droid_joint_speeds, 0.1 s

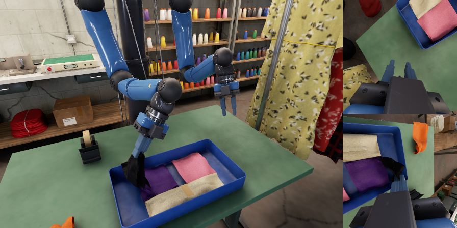R joints -16 27 79 -37 -106 3, 601 -199 149, 12 -57 -81, 0 -82 57, 3. L joints 0 9 115 0 -103 -45, 540 212 169, 37 0 -93, -66 -70 -26, 30. Torso joints 716. Base. Camera 1065 -293 548, -79 36 -49, 42 91 -1

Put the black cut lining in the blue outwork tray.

[-0.04, 0.15, -0.32, 0.02, 0.11, 0.13, 0.96, 0.00, 0.00, 0.00, 0.00, 0.00, 0.00, 0.68, 0.000, 0.000, 0.000, 0.00]
